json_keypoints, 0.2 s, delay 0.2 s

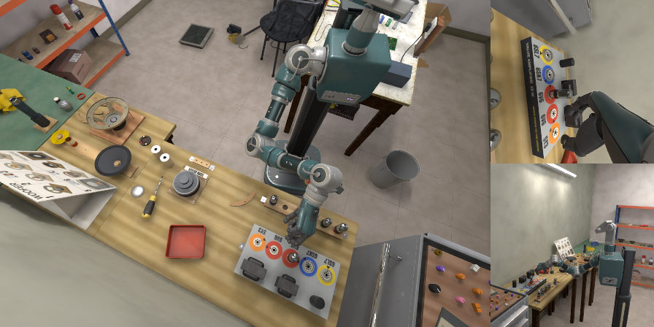R 615 -115 141, 20 -57 -80, 95 31 2, 38, tips 15 20 124, 24 73 126, 7 73 125, -10 41 64, -22 39 59. Base. Camera 765 -242 891, -43 -7 -90, -18 98 1
{"arm": {"points": [590.9, -47.2, 237.0, 587.3, -123.9, 140.3, 642.5, -106.2, 141.6], "thumb": [15.0, 20.2, 124.1], "index": [23.8, 73.4, 125.6], "middle": [6.6, 72.9, 125.2], "ring": [-9.8, 40.8, 63.8], "little": [-21.7, 39.0, 58.8]}, "base": [0.0, 0.0, 0.000]}

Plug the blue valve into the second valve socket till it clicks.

{"arm": {"points": [501.4, -80.8, 214.8, 494.8, -161.1, 121.2, 550.9, -144.9, 121.6], "thumb": [14.4, 19.9, 124.8], "index": [23.8, 73.8, 125.6], "middle": [6.7, 73.0, 125.1], "ring": [-9.8, 39.8, 65.7], "little": [-20.7, 38.9, 59.7]}, "base": [0.1, -0.1, 0.000]}
